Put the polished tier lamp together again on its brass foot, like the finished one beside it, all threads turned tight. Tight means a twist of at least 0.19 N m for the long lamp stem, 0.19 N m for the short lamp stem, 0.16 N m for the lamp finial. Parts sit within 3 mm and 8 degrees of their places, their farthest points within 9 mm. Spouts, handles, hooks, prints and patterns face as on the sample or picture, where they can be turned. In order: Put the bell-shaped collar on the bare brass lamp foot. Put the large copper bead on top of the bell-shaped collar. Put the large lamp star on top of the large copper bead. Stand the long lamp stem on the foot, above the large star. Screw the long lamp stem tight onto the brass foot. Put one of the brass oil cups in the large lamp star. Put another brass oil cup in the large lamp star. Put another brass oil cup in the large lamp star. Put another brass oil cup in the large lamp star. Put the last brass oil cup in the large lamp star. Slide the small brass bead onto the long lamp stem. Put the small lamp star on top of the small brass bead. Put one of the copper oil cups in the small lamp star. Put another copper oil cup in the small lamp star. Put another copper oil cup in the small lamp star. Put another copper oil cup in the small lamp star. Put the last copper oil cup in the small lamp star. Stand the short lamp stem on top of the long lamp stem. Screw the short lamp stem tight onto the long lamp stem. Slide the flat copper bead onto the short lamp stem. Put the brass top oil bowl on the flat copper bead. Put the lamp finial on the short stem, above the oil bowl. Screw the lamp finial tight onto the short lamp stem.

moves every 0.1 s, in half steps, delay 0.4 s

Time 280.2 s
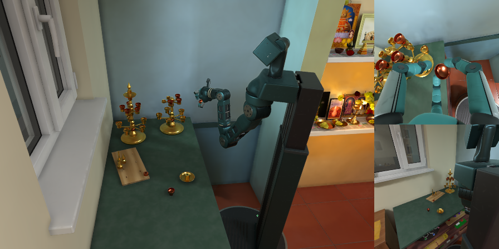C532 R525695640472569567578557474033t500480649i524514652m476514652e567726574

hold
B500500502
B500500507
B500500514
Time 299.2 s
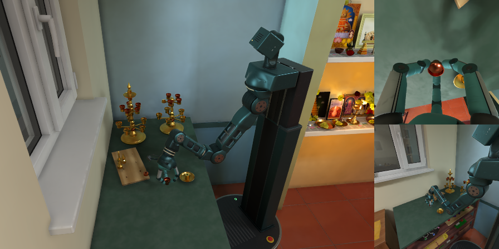C532 R479743508500600500570500572030t500477652i519511652m479512652e544724536

R464456596503526501500
R467458597501526502500
R471458597500526500500
R473458596500526500500
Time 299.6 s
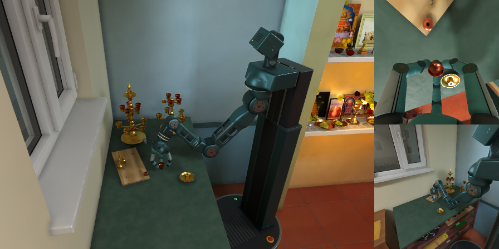C532 R471734527500600500582500557029t500477652i519511652m479512652e536719543

R476458597502524499500
R478460599502524499500
R483460599500524500500
R485458600501524502500
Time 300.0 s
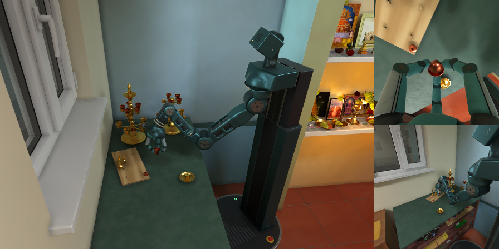C532 R464725547500600499591500541029t500477652i519511652m479512652e529713552

R488458601501524502500
R491458602500524500500
R495460603502524499500
R497460602502522499500
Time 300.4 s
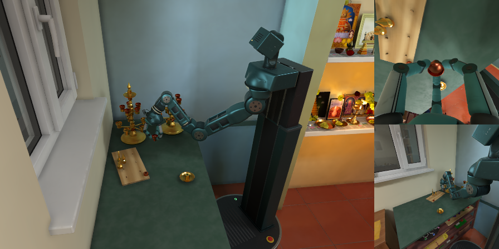C532 R459716568500600499597500524029t500477652i519511652m479512652e523706563

R499460603501522502500
R503460602501522502500
R508462602502522499500
R510462601502522499500
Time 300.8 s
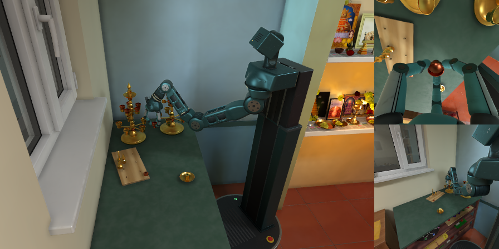C532 R457708590501600500600499506029t500477652i519511652m479512652e520697574

R512462603501522502500
R514464602501520502500
R518466602500520500500
R522466601500520500500
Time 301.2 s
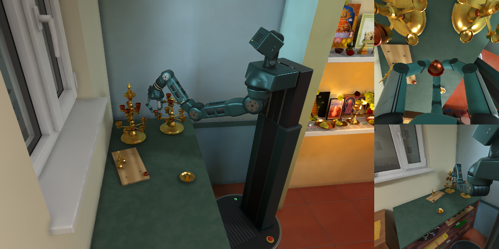C532 R458700612501600500600499490029t500477652i519511652m479512652e519687586

R522468595503520501500i491493496m509494496
R521474586503518501500i491493496m509494496
R517488566500514500500i491493496m509494496
R514502546500510500500i491493496m509494496
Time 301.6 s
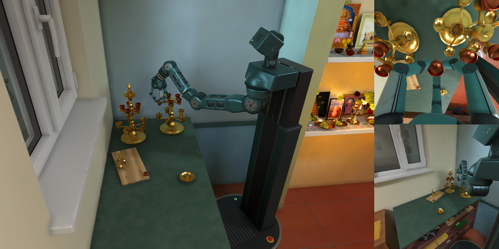C532 R461693633501600499597499475029t500477652i519511652m479512652e521676598

R507514523i491493496m509494496
R503518507i491493495m509494496
R499514498i491493495m509494496
R499506498i491493495m509493496
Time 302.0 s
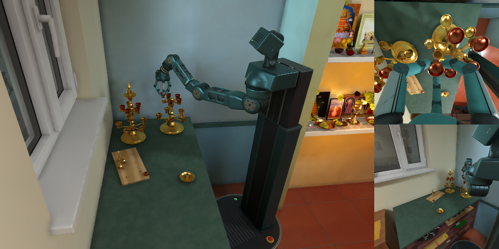C532 R465689650501600499593499464029t500477652i519511652m479512652e524665606

Ri491493496m509493496
Ri491493496m509493496
Ri491493496m509493496
Ri491493495m509493496
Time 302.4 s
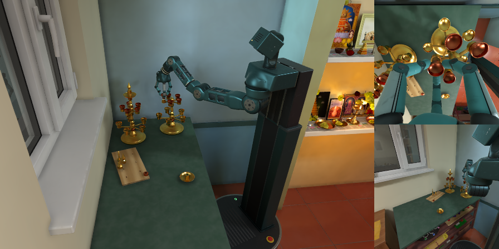C532 R465692652500600500593499463029t500477652i518511652m479512652e525666607

Ri491493495m509493496
Ri491493495m509493496
Ri491493496m509493496
R502508499i491493496m509493496
R501516497i491493496m509493496
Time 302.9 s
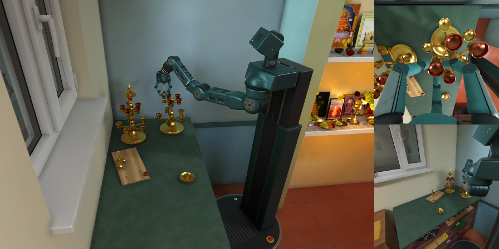C532 R465692652500600500593500463029t500477652i519511652m479512652e525666607

R501520497i491493495m509493496
R499518498t500506498i493494497m507495497
R500518500t500502499i498498499m502498499
R500514500t500499500i501500500m499500500
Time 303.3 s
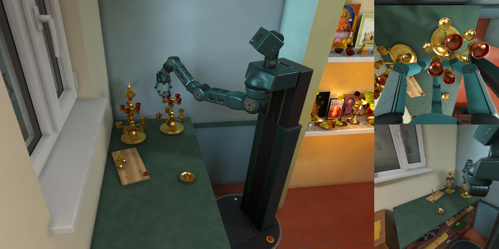C532 R466693651500600500593500463029t500477652i519511652m479512652e525667607

R500508500t500499500i501501500m499501500
Rt500498500i502501500m498501500
Rt500498500i502501500m498501500
R502500499t500495500i506503500m496502500
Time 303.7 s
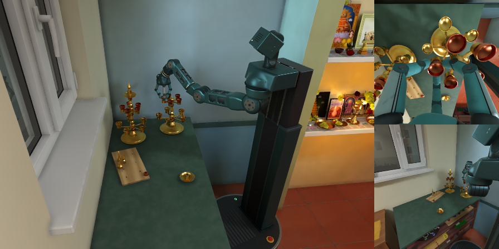C532 R465697651500600500593500463031t500476652i519511652m479512652e526670607

hold
hold
hold
hold
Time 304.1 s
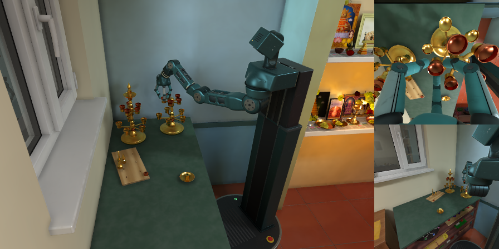C532 R465697651500600500593500463036t500473652i521512652m477514652e526670607

R499484498
R499470496t500503500i498499500m502499500
R492468484503496501500t500503499i497498499m503498499
R484476465504490500500t500506498i492496497m507496497
R472486440507482502500t500501500i499500500m501500500
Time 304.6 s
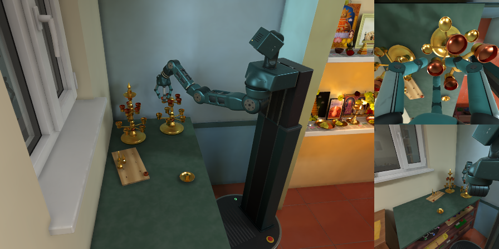C532 R466698651500600500593500463044t500470652i526515652m474515652e526671607

R462496420507476502500t500503499i497498499m503498499
R457502407507472502500t500498501i503502502m498501502
R456504403508470503500
R458508403508470503500
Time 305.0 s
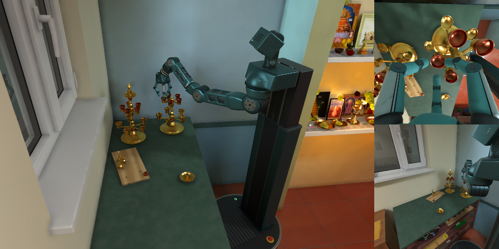C532 R464692648500600501594501466037t500473652i523513651m477513651e524669605

R458510403506470504500
R456512403506470504500
R457514405506470504500
R457514405506472504500
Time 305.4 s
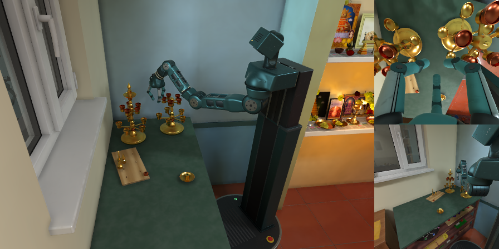C532 R456692630497600507599504485037t500473652i523513652m477513652e519675595

R457516405506472504500
R457518407506472504500
R460518415507472506500
R467518427506478504500
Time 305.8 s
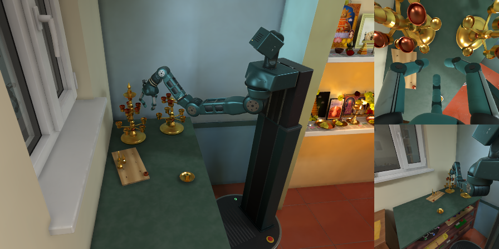C532 R447694610492599511600507507038t500472652i524514653m476514652e515681584

R473518442503482503500
R483516462501488504500
R491514478501492504500
R496508491
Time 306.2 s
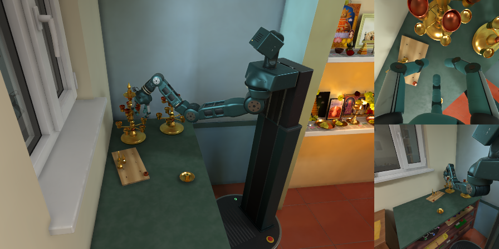C532 R438698591487598514596509528038t500472652i524514653m476514652e512684573

hold
R500500500
hold
R500500500
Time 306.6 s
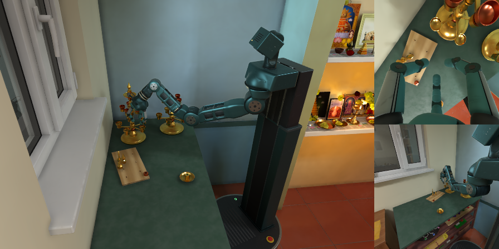C532 R434701581483597514592511537038t500472652i524514653m476514652e512686568

R500510500e500510500
R500526500e500526500
R500540500e500540500
R500542500e500542500
R500536500e498536501
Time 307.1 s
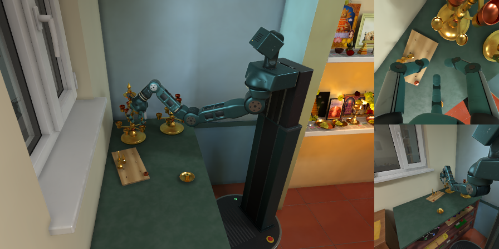C532 R433702581483597514592511537038t500472652i524514653m476514652e512686568

R500520500e498522501
hold
hold
hold
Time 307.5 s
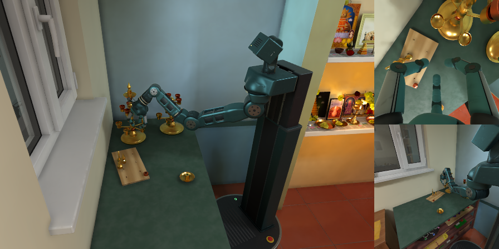C532 R433709581483597514592511537038t500472652i524514653m476514652e512693568

hold
R511494489500498500500
R523488476500494500500
R538488453503490501500
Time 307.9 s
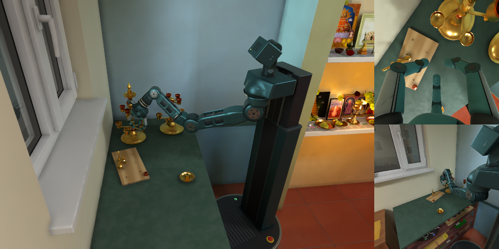C532 R433711581483597514592511537038t500472652i524514653m476514652e512696568

R548490436503486501500
R555494421503482501500
R554496412503480501500
R545502405503476501500
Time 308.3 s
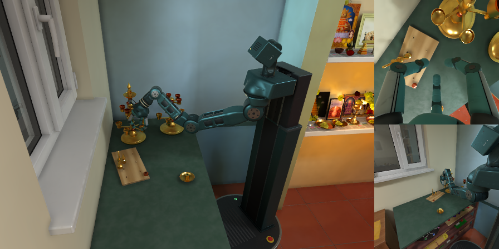C532 R435710579482597514591511539038t500472652i524514653m476514652e512697567

R529504403501476502500
R500506412501478502500
R469508426503480501500
R437510447503484503500
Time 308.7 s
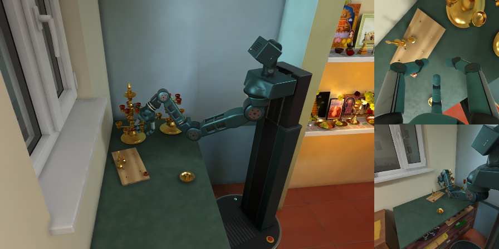C532 R446709564479597514586512550038t500472652i524514653m476514652e515706560

R415512464501490504500
R401514483500494504500
R397512495501494504500
R403512504502496506500
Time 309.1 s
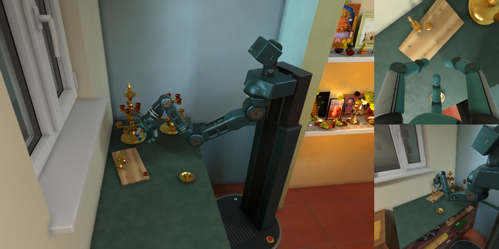C532 R447710545475596512576512563038t500472652i524514653m476514652e516708550

R412514506
R435520508
R456522509500498504500
R477524507
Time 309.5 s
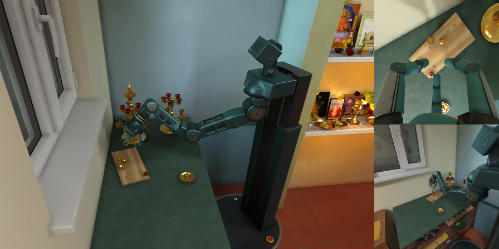C532 R428713540473596512572512568039t500472652i524514653m476514652e510697548

R491522504
R498514501
R500506500
hold
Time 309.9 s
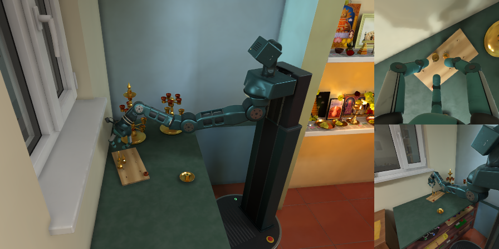C532 R414717541471595512571513569039t500472652i524514653m476514652e506683548

hold
hold
R500512500
R500528500
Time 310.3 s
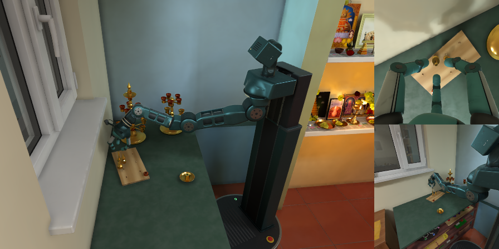C532 R412720541470595512571514569039t500472652i524514653m476514652e506684549

R500548500
R500562500
R500574500
R500576500
R500564500
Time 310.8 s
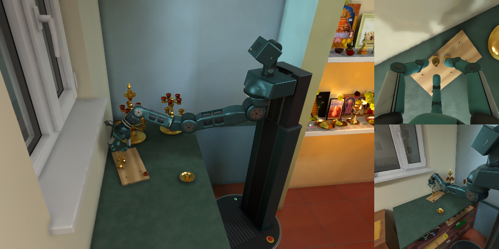C532 R412722541470595512571514569039t500472652i524514653m476514652e506685549

R500548500501500502500t500502500i497498500m502499500
R500534500t500504500i495497500m504498500
R500526500
R500512500t500504500i495497500m504498500
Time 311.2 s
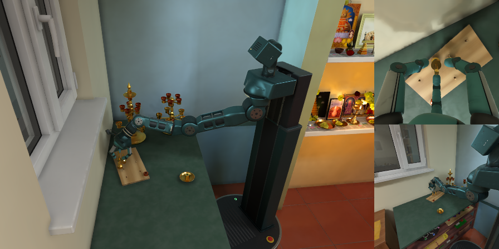C532 R412737541470595512571514569039t500472652i524514653m476514652e508690549

Rt500504500i495497500m504497500
Rt500504500i495497500m504498500
Rt500504501i495497500m504497500
Rt500504501i495497500m505497500
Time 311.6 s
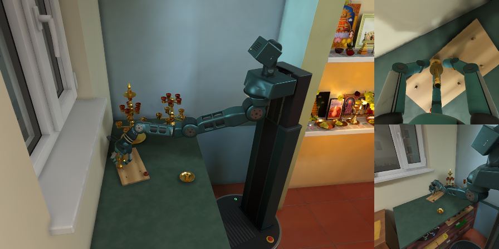C532 R412745541470595512571514569031t500476652i520512653m479512652e508691549

Rt500505500i495497500m502499500
Rt500506499i499499499m500500499
Rt500505497i493496496m507496496
Rt500508496i488493493m513493494
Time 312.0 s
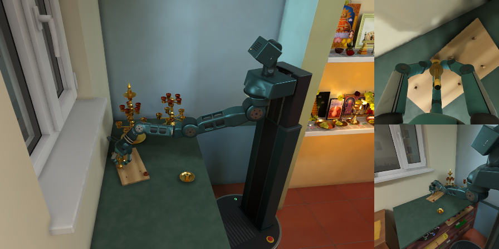C532 R412745541470595512571514569021t500480652i515509653m483510653e508692549

Rt500509495i486492492m514492493
R500498500i487493493m512493494
R500484500
R503464501
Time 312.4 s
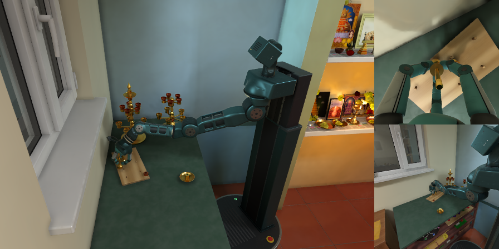C532 R412745541470595512571514570017t500483653i513508653m484509652e508692549

R511436506499496498500i487492492
R525418516500494496500t500510495i485492491m513493493
R545416532500496496500t500511495i483491490m515492492
R561430547500498494500t500512494i483490489m516491491
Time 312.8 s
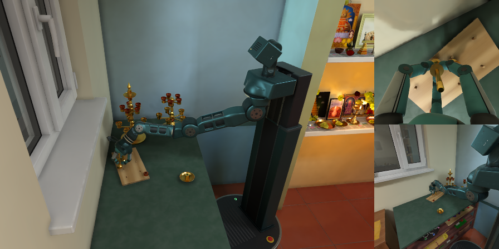C532 R413745541470595512571514570015t500484652i512507653m486508652e508692549

R567448562500502494500m516492491
R565462573500504494500m515492491
R561480586500506494500
R552492594499508492500
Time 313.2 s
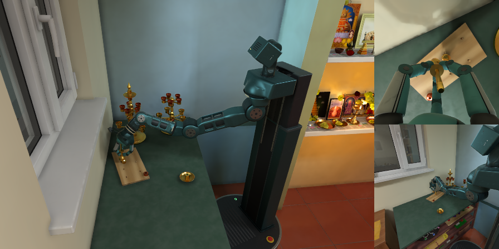C532 R417730544471595511569512572014t500484652i512507652m486508652e510695551

R538504597497508493500
R526512595498508494500
R514518580499508496500
R507520562500506496500
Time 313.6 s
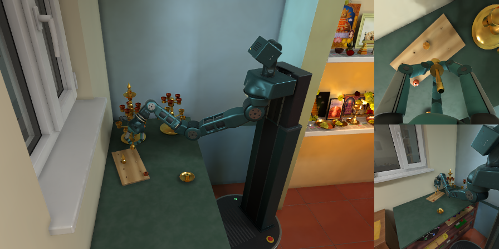C532 R431722559475596511571510570014t500484652i512507652m486508652e514703559

R503520540
R502516521
R501510508
Rm516492491
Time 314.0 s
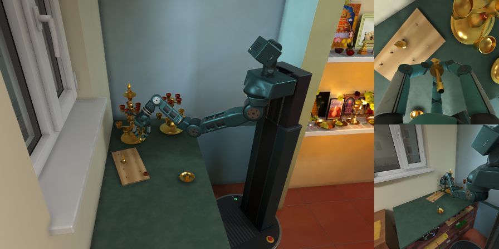C532 R437724578480597511575508566014t500484652i512507652m486508652e516704570

Rm516492491
Rm516493491
Rm516493491
Rm516493491
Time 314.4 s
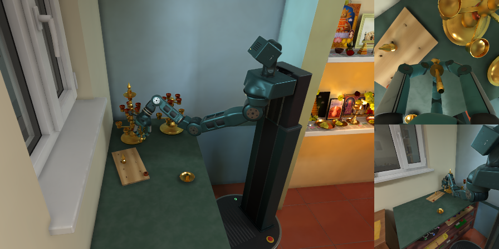C532 R437728584481598512576507565014t500484652i512507652m486508652e517704573

Rm516493491
R502496499m516493491
Rt500511495m516493492
Rm516493492
Rm516493492
Rm516493491
R500494500m516493491
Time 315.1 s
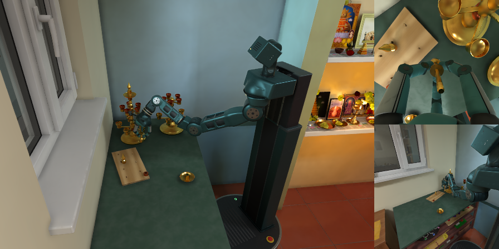C532 R437728584481597512576507565014t500484652i512507652m486508652e517704572

R500482500m516493491e500482500
R500464500m516493491e500464500
R502448499m516493491e498452501
R502442499m516493491e496450501
R500448500m516493491e498454501
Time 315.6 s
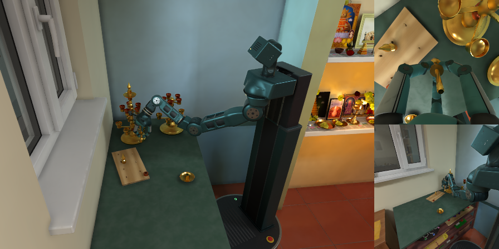C532 R437728584481597512576507565014t500484652i512507652m486508652e517704572

R500456500m516493491e500458500
R502462499m516493491e500460500
R502460499i482490489m516493491e500458500
R502466499m516493491e504462499
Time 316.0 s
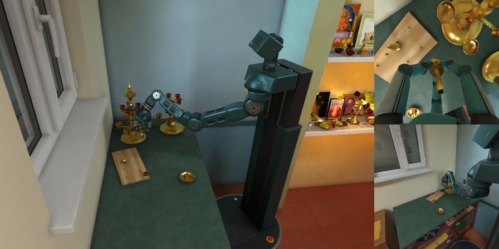C532 R437718584481597512576507565014t500484652i512507652m486508652e517695573

Rm516493491
Rm516494491
Rm516494491
Rm516494491
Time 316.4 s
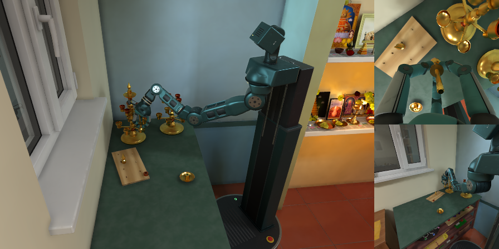C532 R437710584481598512576507565014t500484652i512507652m486508652e517687573

Rm516494491
R502494499m516494491
R504482505499500498500m516494491
R507468512499498498500m516494491
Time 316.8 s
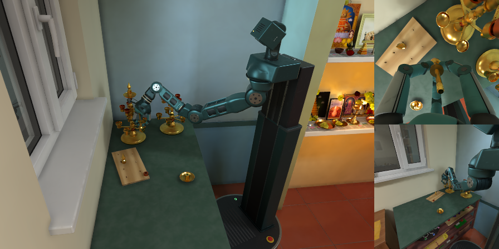C532 R437708584481597512576507565014t500484652i512507652m486508652e517684572

R518452529499498496500m516494491
R530442549498500494500m516494491
R539438566496502495500m516494491
R546442574495502493500m516494491
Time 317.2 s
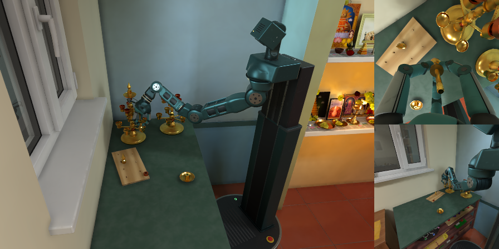C532 R437707584482598512576507565014t500484652i512507652m486508652e517683573

R550446579497504493500m516494491
R548448580497504493500t501511495m516494491
R549454582497504493500t501511495m516494491
R552456583495506493500t501511495m516494492
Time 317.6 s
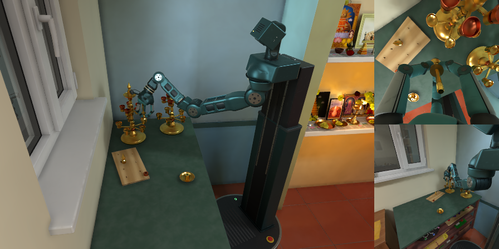C532 R442696594484598510576505565014t500484652i512507652m487508652e516677580

R552460585495506493500t501511495m516494492
R552462585496506495500t501511495m516494492
R552466585496506495500t501511495m516494491
R553468587498506494500t501511495m517494491
